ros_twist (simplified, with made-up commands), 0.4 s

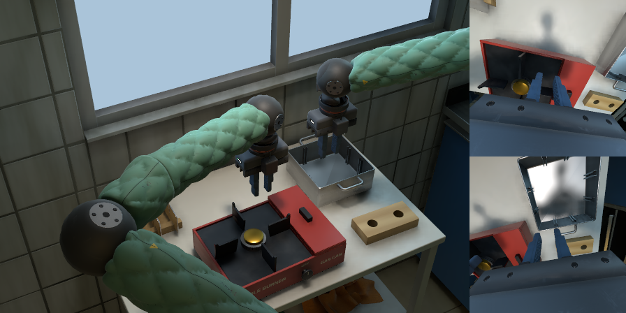R 808 2 983, -1 0 -100, 11 -99 0, 26. L 754 202 970, 0 0 -100, 12 -99 0, 22. Camera -254 630 1985, 72 -26 -64, -35 -94 -1

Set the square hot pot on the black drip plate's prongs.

right_twist: {linear: {x: 0.113, y: 0.079, z: -0.121}, angular: {x: 0.01, y: 0.00, z: -0.03}}
right_gripper: {position: 0.026}
left_twist: {linear: {x: 0.134, y: 0.186, z: -0.005}, angular: {x: 0.00, y: 0.01, z: -0.03}}
left_gripper: {position: 0.022}
